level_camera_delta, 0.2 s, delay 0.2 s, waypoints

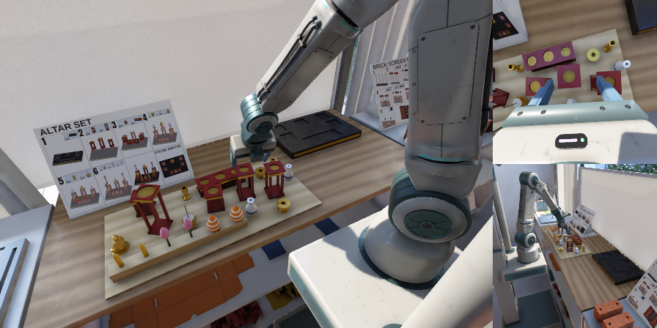R -16 425 583, -13 88 45, 96 0 28, 84. Base. Camera 587, -4 60 80, 100 6 0

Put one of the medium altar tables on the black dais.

R485515497501501501498 B500500500
